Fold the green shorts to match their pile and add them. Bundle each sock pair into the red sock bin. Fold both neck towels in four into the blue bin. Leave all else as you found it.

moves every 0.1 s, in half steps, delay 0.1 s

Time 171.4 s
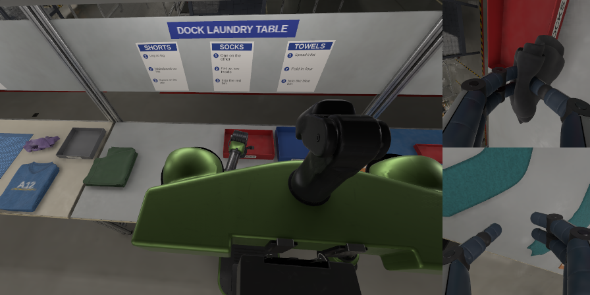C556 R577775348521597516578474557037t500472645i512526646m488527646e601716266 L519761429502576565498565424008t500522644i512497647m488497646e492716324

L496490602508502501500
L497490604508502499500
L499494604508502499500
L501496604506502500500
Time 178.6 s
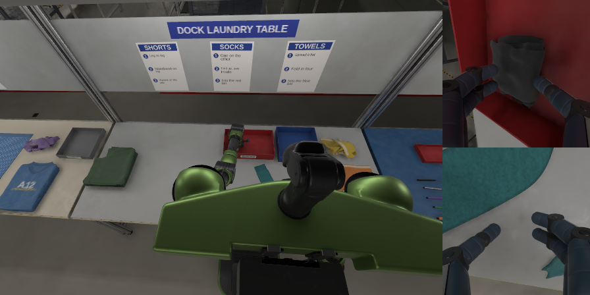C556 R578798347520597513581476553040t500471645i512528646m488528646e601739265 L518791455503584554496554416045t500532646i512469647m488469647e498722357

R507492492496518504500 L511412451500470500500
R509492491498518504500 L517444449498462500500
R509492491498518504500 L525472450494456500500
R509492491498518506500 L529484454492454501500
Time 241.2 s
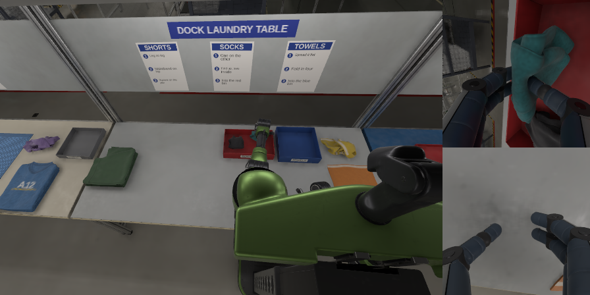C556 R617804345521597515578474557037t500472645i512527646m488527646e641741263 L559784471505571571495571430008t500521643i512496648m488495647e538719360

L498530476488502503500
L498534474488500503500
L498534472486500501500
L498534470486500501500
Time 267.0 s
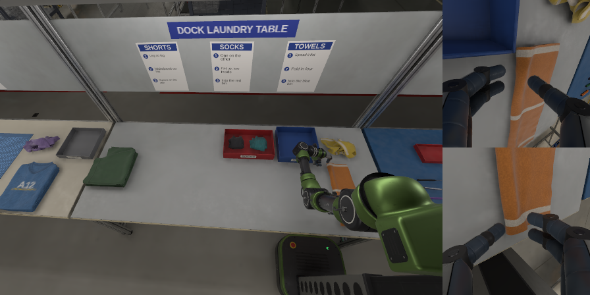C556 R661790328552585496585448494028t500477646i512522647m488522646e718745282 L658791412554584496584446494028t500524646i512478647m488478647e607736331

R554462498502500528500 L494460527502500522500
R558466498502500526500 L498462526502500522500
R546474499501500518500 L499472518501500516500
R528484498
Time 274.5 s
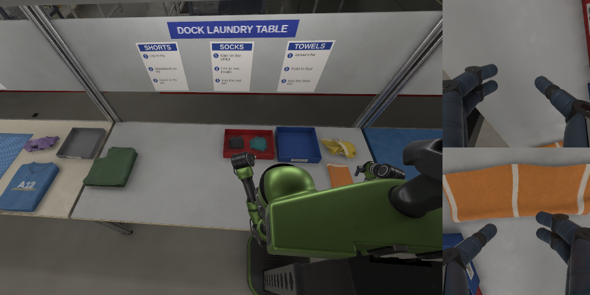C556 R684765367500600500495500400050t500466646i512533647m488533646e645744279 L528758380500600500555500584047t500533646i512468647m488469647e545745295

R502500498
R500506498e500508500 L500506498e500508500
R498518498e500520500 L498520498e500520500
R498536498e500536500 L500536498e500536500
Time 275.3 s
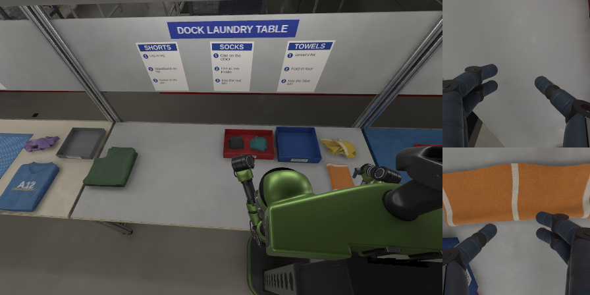C556 R684774367500600500495500400050t500466646i512533647m488533646e645753279 L528768380500600500555500584047t500533646i512468647m488469647e545754294

R500556498e500556500 L500556498e500556500
R500556498e500556498 L500556498e500556500
R500554498e500556500 L500554498e500556500
R500554498e500556500 L500554498e500556500
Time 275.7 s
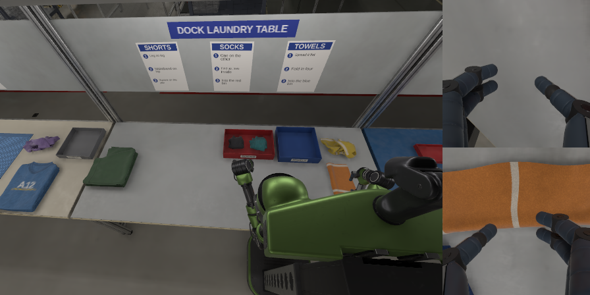C556 R684784367500600500495500400050t500466646i512533647m488533646e645762279 L528777380500600500555500584047t500533646i512468647m488469647e545763294

R500554498e500556500 L500554498e500556500
R500554498e500556500 L500554498e500556500
R500550498e500556502 L500550498e498556502
R500540498e502556506 L500540498e497556508
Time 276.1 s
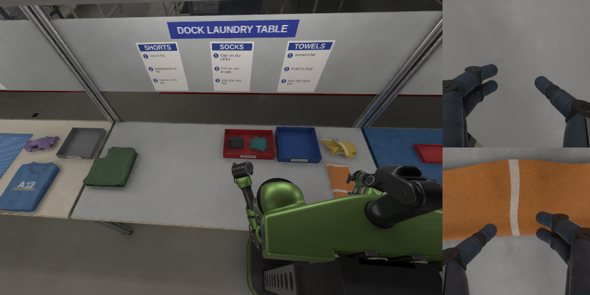C556 R684793367500600500495500400050t500466646i512533647m488533646e645771279 L528786380500600500555500584047t500533646i512468647m488469647e545772294

R500526498e502540506 L500526498e497540508
R500512498
hold
L500500498
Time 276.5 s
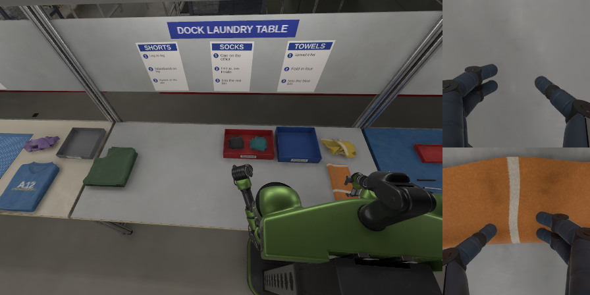C556 R684797367500600500495500400050t500466646i512533647m488533646e646776279 L528790380500600500555500584047t500533646i512468647m488469647e545777295

hold
hold
R502518494500502500500
R503536490
R505550486500504500500
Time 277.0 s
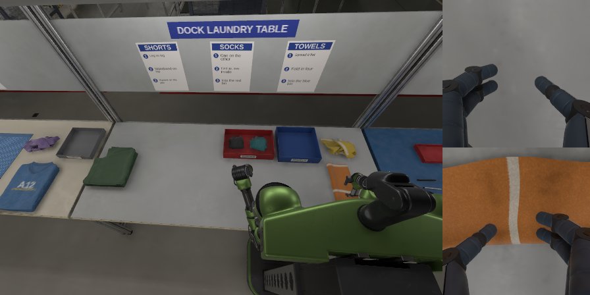C556 R684799366500600500495500400050t500466646i512533647m488533646e645776278 L528791380500600500555500584047t500533646i512468647m488469647e545777295

R505552486500504500500
R503538488
hold
hold
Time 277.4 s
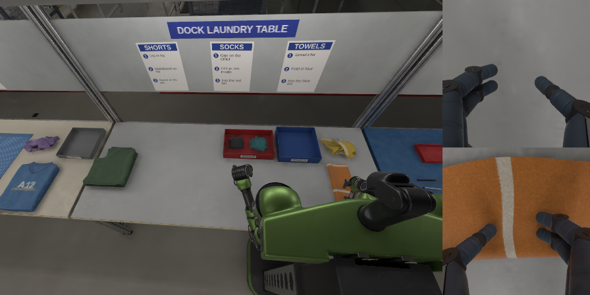C556 R685806365500600500493500400050t500466646i512533647m488533646e643775276 L528791380500600500555500584047t500533646i512468647m488469647e545777295

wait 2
R500500498
R500502498
R500504498
R500504498
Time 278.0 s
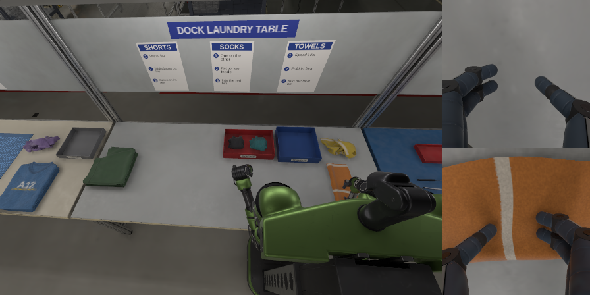C556 R685807364500600500493500400050t500466646i512533647m488533646e642775275 L528791380500600500555500584047t500533646i512468647m488469647e545777295

R500506498
R500506498
R500506498
R500506498
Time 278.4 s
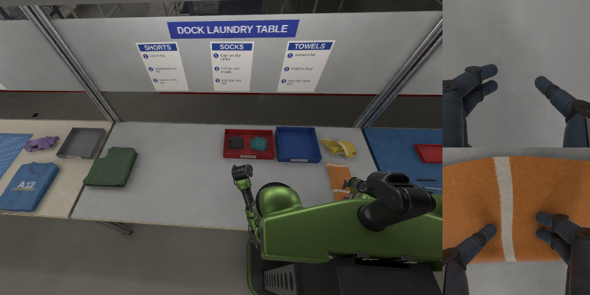C556 R685807364500600500493500400050t500466646i512533646m488533646e642775275 L528791380500600500555500584047t500533646i512468647m488469647e545777295

Rm500500501
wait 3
Ri500501501
hold
hold
Rt500505500i500495500m500495500
hold
Rt500505500i500495500m500495500
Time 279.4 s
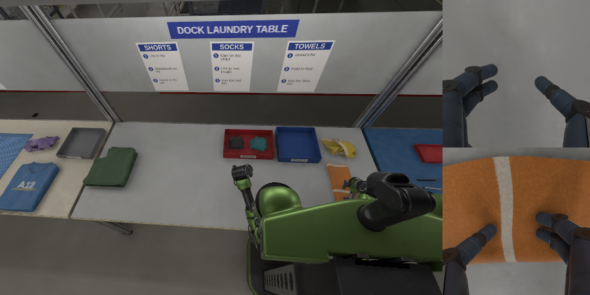C556 R685807364500600500493500400047t500468646i512531647m488532647e642775275 L528791380500600500555500584047t500533646i512468647m488469647e545777295

Rt500505500i500495500m500495500
Rt500505500i500495500m500495500
R500506498t500505500i500495500m500495500
Rt500505500i500495500m500495500
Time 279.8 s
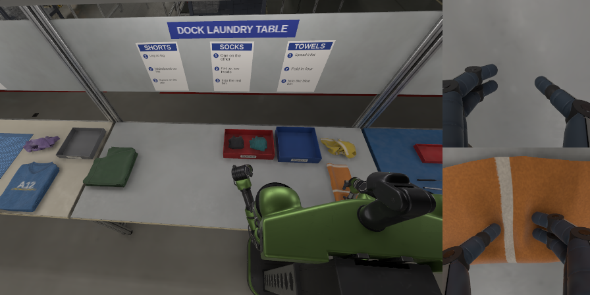C556 R685807364500600500493500400037t500473646i512526647m488527647e642775275 L528791380500600500555500584047t500533646i512468647m488469647e545777295

Rt500505500i500495500m500495500
Rt500505500i500495500m500495500
Rt500505500i500495500m500495500
Rt500505500i500495500m500495500
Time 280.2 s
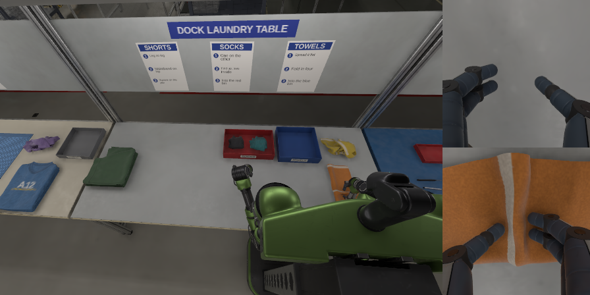C556 R685807364500600500493500400027t500478646i512522647m488522647e642775275 L528791380500600500555500584047t500533646i512468647m488469647e545777295

Rt500505500i500495500m500495500
R500504498t500505500i500495500m500495500
Rt500506500i500495500m500495500
Rt500506500i500495500m500495500
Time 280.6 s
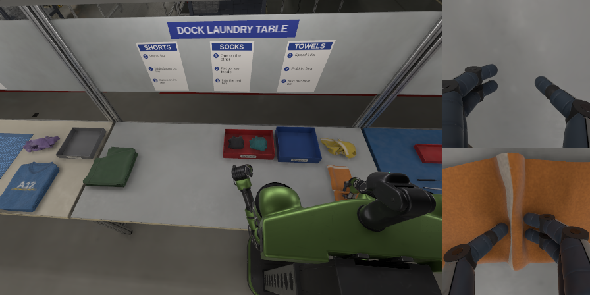C556 R685807364500600500493500400019t500482646i512517647m488518646e642775275 L528791380500600500555500584047t500533646i512468647m488469647e545777295

R500506498t500506500i500495500m500495500
Rt500507499i500495500m500495500
Rt500501499i500494500m500495500
R502506498t500501499i500494500m500494500
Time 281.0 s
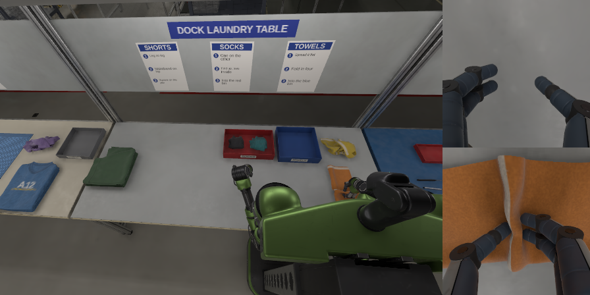C556 R685807364500600500493500400010t500485646i512512647m488512647e642775275 L528791380500600500555500584047t500533646i512468647m488469647e545777295

Ri500493499m500494499
Ri500499499m500493499
R500504500m500496499
Rt500511496i500491497m500492497
R500506500t500520491i500484494m500485493
Rt500527486i500478490m500480490
hold
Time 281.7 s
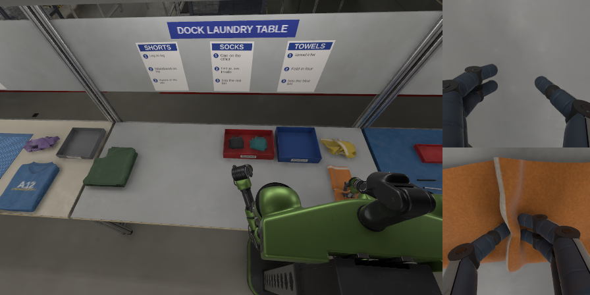C556 R685807364500600500493500400006t500486645i512509646m488509646e642775275 L528791380500600500555500584047t500533646i512468647m488469647e545777295

Ri500481491
Rt500525487
hold
hold
hold
hold
hold
hold
R500506498
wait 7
R500468502
R500438504498498500500
R499408510
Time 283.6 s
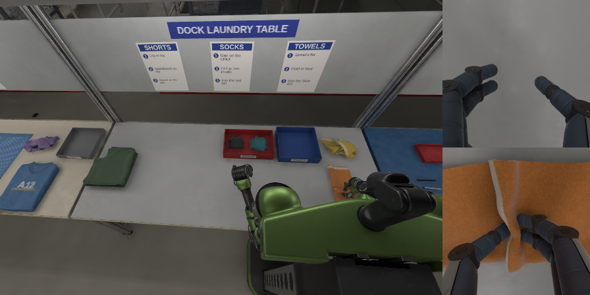C556 R685805364500600500493500400005t500486645i512509646m488509646e643775276 L528791380500600500555500584047t500533646i512468647m488469647e545777295

R497398514500496500500
R491396523500494502500
R486400533502490502500
R479406543504488502500
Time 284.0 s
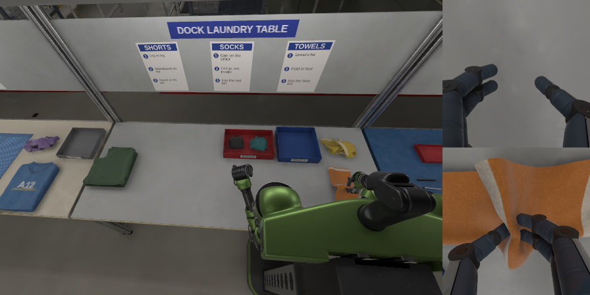C556 R684789367500600500495500400005t500486645i512509646m488509646e649777285 L528791380500600500555500584047t500533646i512468647m488469647e545777295

R473412552506488500500
R469416556506486500500
R464418558506486500500
R460420559508482502500
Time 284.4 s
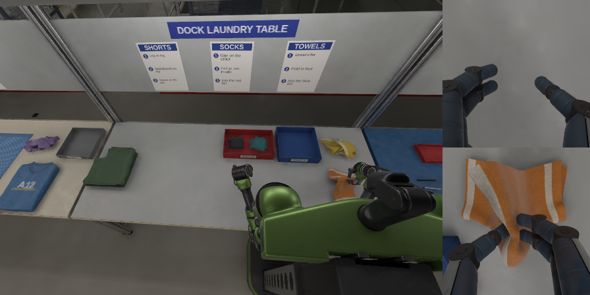C556 R680775376500600503502503400005t500486645i512509646m488509646e656777299 L528791380500600500555500584047t500533646i512468647m488469647e545777295

R453422555508480502500
R447424553508478502500
R443426550508476502500
R437430548508472503500
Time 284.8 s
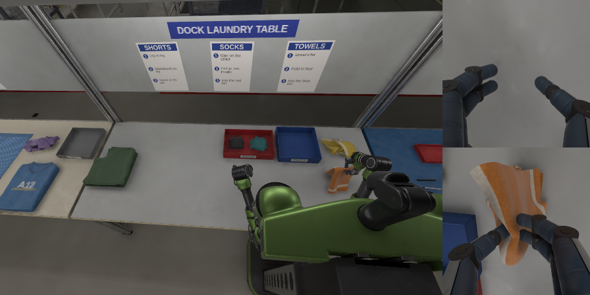C556 R673763386499600507513507401005t500486645i512508646m488509646e659774314 L528791380500600500555500584047t500533646i512468647m488469647e545777295

R433434548508470503500
R429438548508470503500
R427442549508468503500
R423450551508468505500
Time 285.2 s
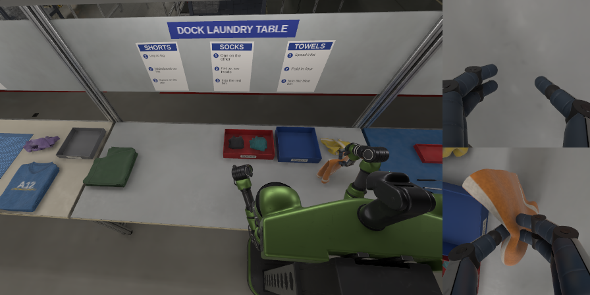C556 R663753393497599510527511404005t500487645i512508646m488508646e659772324 L528791380500600500555500584047t500533646i512468647m488469647e545777295

R419458553510466505500
R417468555510466505500
R415476557510464505500
R415482557508464505500
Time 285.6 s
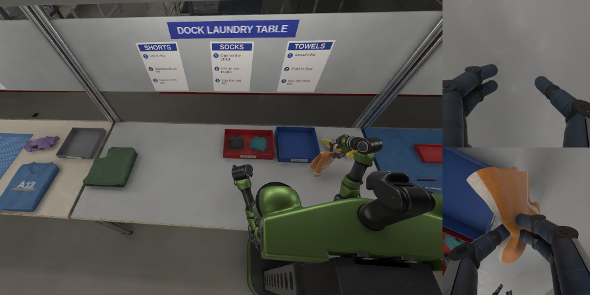C556 R649746403492599515546517413004t500487645i512508646m488508646e656767336 L528791380500600500555500584047t500533646i512468647m488469647e545777295

R415484557508464507500
R415486557508464507500
R413488557511464509500
R413488557511464509500
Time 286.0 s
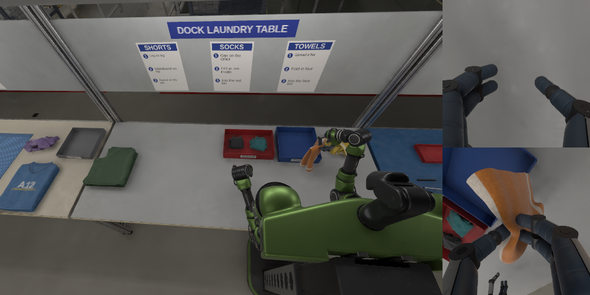C556 R635744413486598516562522425003t500487645i512508646m488508646e653763342 L528791380500600500555500584047t500533646i512468647m488469647e545777295

R413490557509464509500
R413492557508464507500
R413494557506464508500
R413496555507464510500
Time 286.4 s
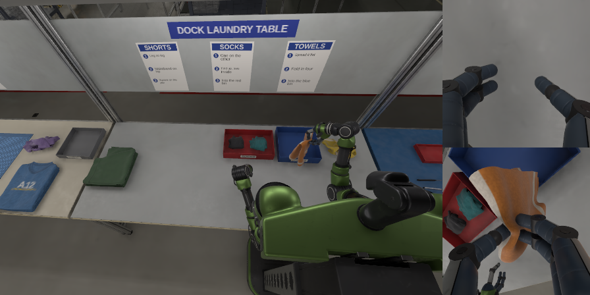C556 R622742422479596517573527437003t500487645i512508646m488508646e650760347 L528791380500600500555500584047t500533646i512468647m488469647e545777295

R413496555507464510500
R411496556507464510500
R411498554507464510500
R411500554505462510500
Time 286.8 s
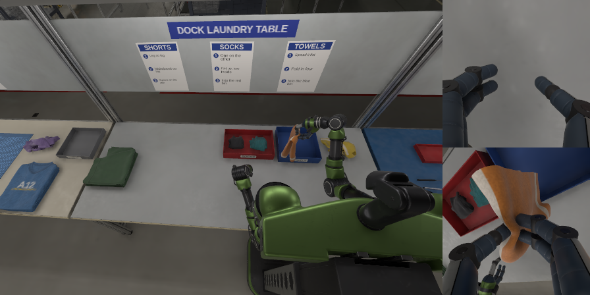C556 R606742433471595514584533457003t500488645i512508646m488508646e644753355 L528791380500600500555500584047t500533646i512468647m488469647e545777295

R411500554505462510500
R411502554505462510500
R411502552505464510500
R411504552503464510500
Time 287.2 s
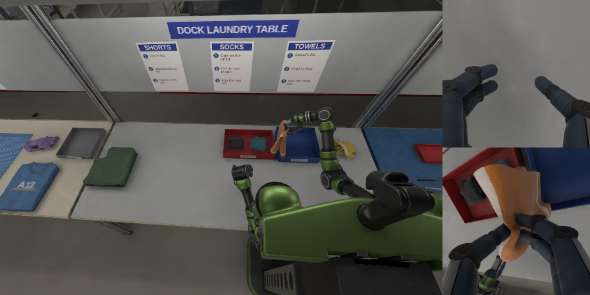C556 R591742442464593509589538476003t500488645i512508646m488507646e639744363 L528791380500600500555500584047t500533646i512468647m488469647e545777295

R415502547503466510500
R438502534502474508500
hold
hold
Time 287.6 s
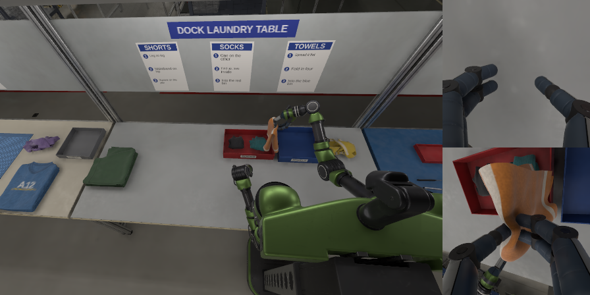C556 R578743449458591503591542492003t500488645i512508646m488507646e635734370 L528791380500600500555500584047t500533646i512468647m488469647e545777295

hold
hold
hold
hold
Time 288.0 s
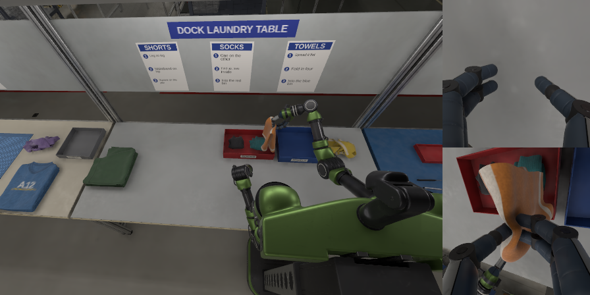C556 R577743450458591503590542493003t500488645i512508646m488507646e635734370 L528791380500600500555500584047t500533646i512468647m488469647e545777295

hold
R502496500
hold
hold
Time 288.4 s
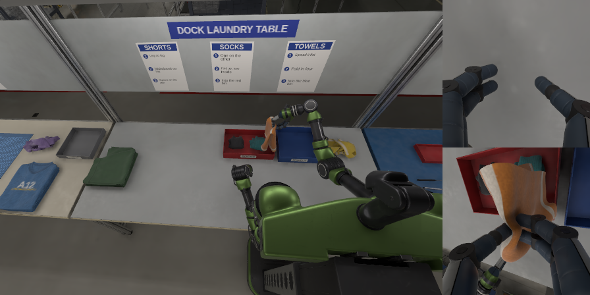C556 R577743450458591503590542493003t500488645i512508646m488507646e635734370 L528791380500600500555500584047t500533646i512468647m488469647e545777295

hold
hold
hold
hold
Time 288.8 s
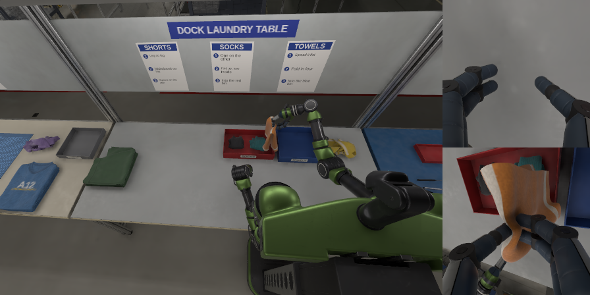C556 R577743450458591503590542493003t500488645i512508646m488507646e635734370 L528791380500600500555500584047t500533646i512468647m488469647e545777295

hold
hold
hold
hold
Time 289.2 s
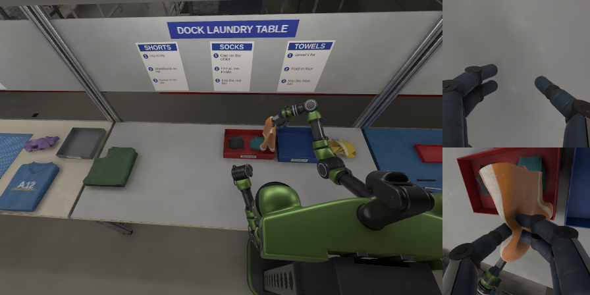C556 R577743450458591503590542493003t500488645i512508646m488507646e635734370 L528791380500600500555500584047t500533646i512468647m488469647e545777295

R506520500
R512540503
R528548502
R544542499500500502500
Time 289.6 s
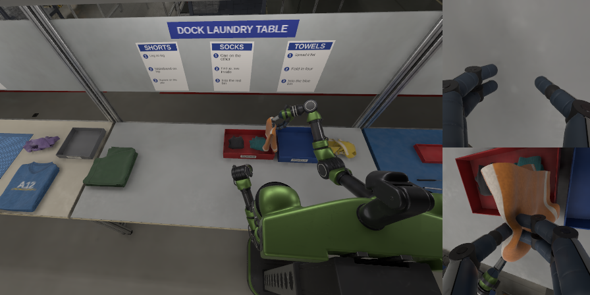C556 R577746450458591503590542493003t500488645i512508646m488507646e635735369 L528791380500600500555500584047t500533646i512468647m488469647e545777295

R560528496500500504500
R568516494502500506500
R572510494502500506500
R572508492500498506500
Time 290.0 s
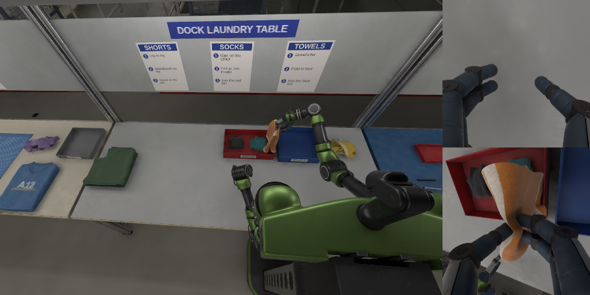C556 R587752451456590503589544493003t500488645i512508646m488507646e641740367 L528791380500600500555500584047t500533646i512468647m488469647e545777295

R572512492500498506500
R570516494
R566524494500500504500
R564530494500500504500
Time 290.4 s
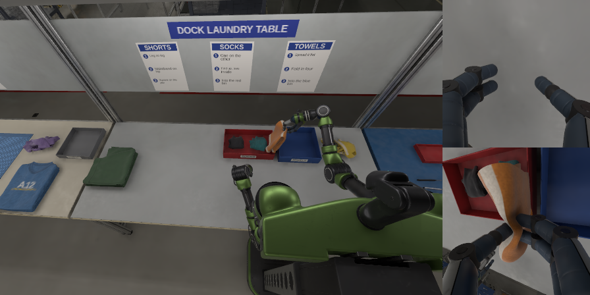C556 R598754450453588504588547494003t500488645i512508646m488507646e647743365 L528791380500600500555500584047t500533646i512468647m488469647e545777295

R560538492
R556542493
R554546493500500502500
R552548495
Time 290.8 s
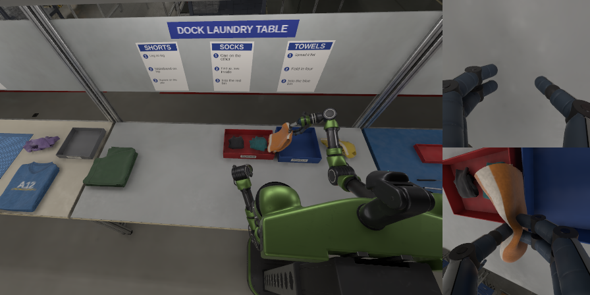C556 R608760449452588504587548494003t500488645i512508646m488507646e652746363 L528791380500600500555500584047t500533646i512468647m488469647e545777295

R552548495500500504500
R550550495
R550550493
R550550495500500502500
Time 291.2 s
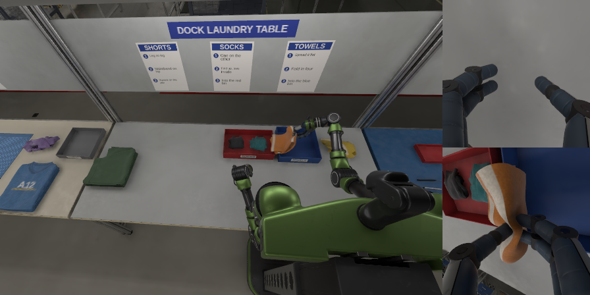C556 R616769448450587504586550494003t500488645i512508646m488507645e656748360 L528791380500600500555500584047t500533646i512468647m488469647e545777295

R550550495500500502500
R550552495500500504500
R548552493
R548552493
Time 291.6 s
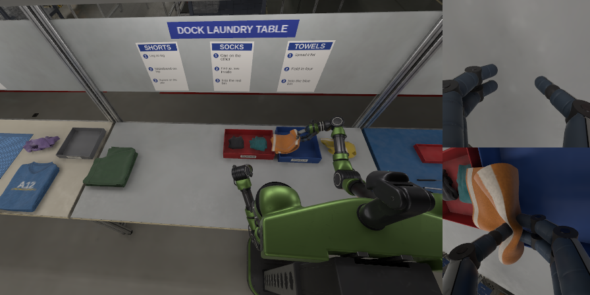C556 R624777448449586504586551493003t500488645i512508646m488507645e660750359 L528791380500600500555500584047t500533646i512468647m488469647e545777295

R546552495500500502500
R546552495
R546552495500500504500
R546550495
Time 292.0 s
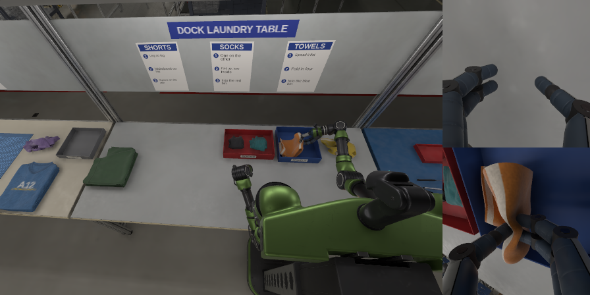C556 R631785447448585504585552493003t500488645i512508646m488507645e662750358 L528791380500600500555500584047t500533646i512468647m488469647e545777295

R548550495502500504500
R544548493
R534536494
hold
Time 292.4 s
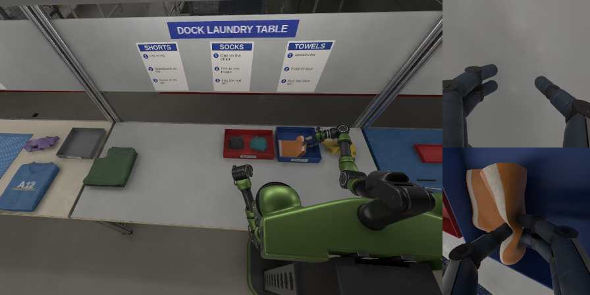C556 R639794447446584504584554494003t500488645i512508646m488507645e667749359 L528791380500600500555500584047t500533646i512468647m488469647e545777295

hold
hold
hold
hold
hold
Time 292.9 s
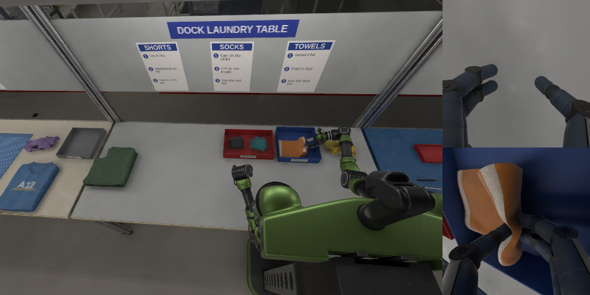C556 R640796446446584504584554494003t500488645i512508646m488507645e667749359 L528791380500600500555500584047t500533646i512468647m488469647e545777295

hold
R498496498
hold
R498498498500498502500
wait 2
R500498498500500500500
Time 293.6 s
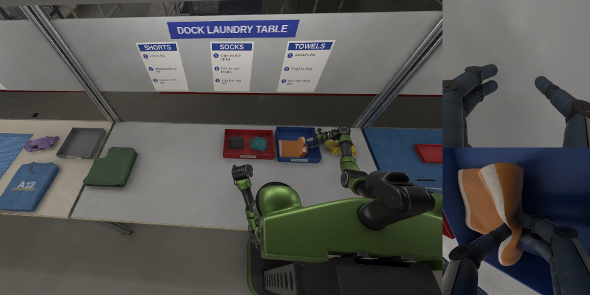C556 R640796446445584504584555494003t500488645i512508646m488507645e667748359 L528791380500600500555500584047t500533646i512468647m488469647e545777295

hold
R502494498
R506486498
R514480497
R520476497
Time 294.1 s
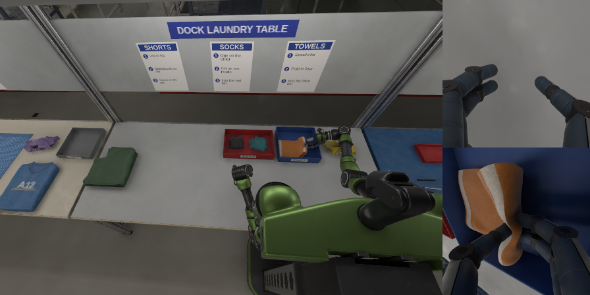C556 R640795447446584504584554494003t500488645i512508646m488507645e667748359 L528791380500600500555500584047t500533646i512468647m488469647e545777295

R524478495
R526482496
R528486496500500502500
R530490496
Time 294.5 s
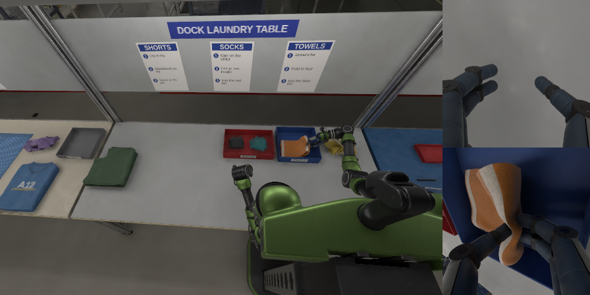C556 R644792446446584504584554494003t500488645i512508646m488507645e669748359 L528791380500600500555500584047t500533646i512468647m488469647e545777295

R530492494500500504500
hold
hold
hold
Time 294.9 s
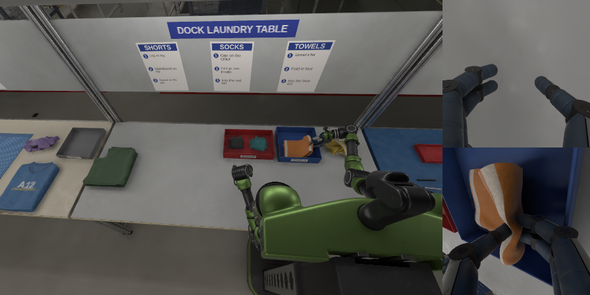C556 R649791446444583504583556494003t500488645i512508646m488507645e671747359 L528791380500600500555500584047t500533646i512468647m488469647e545777295

hold
R500498498
hold
Rt500518491i500487494m500489495
Rt500504497i500501498m500502499
Rt500491500i500512500m500513501
Rt500489501i500514501m500515501
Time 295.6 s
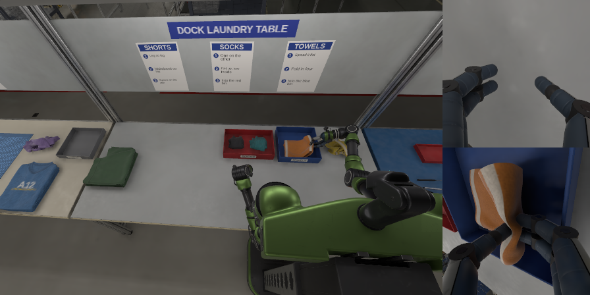C556 R649791446444583504583556494006t500487644i512510646m488510646e671747359 L528791380500600500555500584047t500533646i512468647m488469647e545777295

Rt500488501i500514501m500514501
Rt500494501i500507501m500506501
Rt500498500i500502500m500501500
Rt500501500
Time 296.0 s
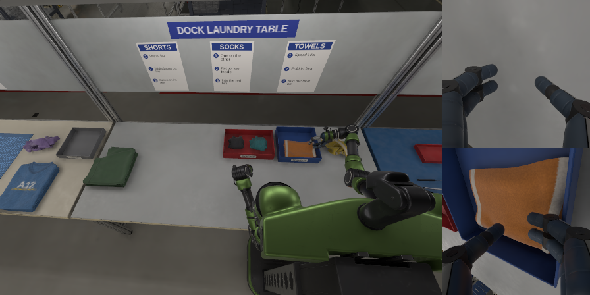C556 R649791446444583504583556494030t500475645i512523647m488523647e671747359 L528791380500600500555500584047t500533646i512468647m488469647e545777295

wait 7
R502498498
R516484497500500498500
R538468496500500496500i500501501
R554452493501506490500
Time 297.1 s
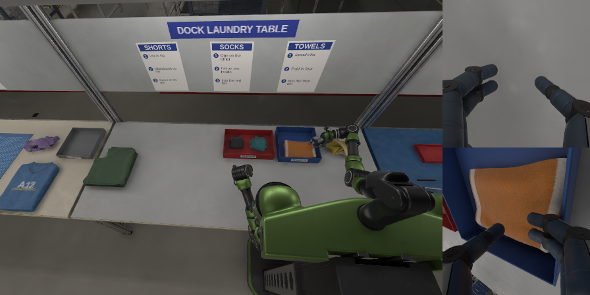C556 R650790446445583504583556494029t500476645i512522646m488522646e672747359 L528791380500600500555500584047t500533646i512468647m488469647e545777295

R559442488499512486500
R555442481499520482500i500499499
R553442475497528478500i500499499
R548448471494536474500
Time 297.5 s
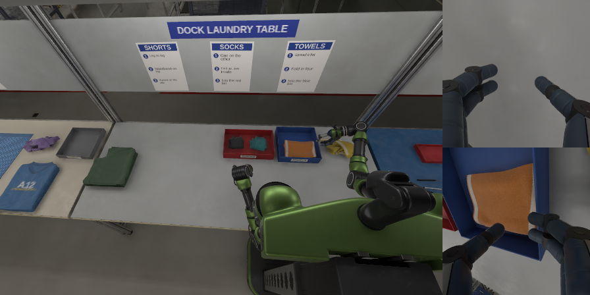C556 R661780444453588508587547486029t500476645i512522646m488522646e674750355 L528791380500600500555500584047t500533646i512468647m488469647e545777295

R546454469492540474500
R546460467493542476500
R546464465493542478500
R544468461491542479500
